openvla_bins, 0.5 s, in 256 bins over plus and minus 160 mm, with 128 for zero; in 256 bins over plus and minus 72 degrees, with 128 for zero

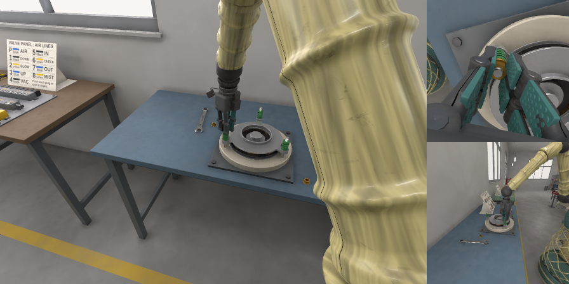R 50 -60 824, 0 78 63, 72 -43 54, 15. Base. Camera 609, 0 -78 -62

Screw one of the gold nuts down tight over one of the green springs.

128 128 128 127 129 129 73 128 128 128
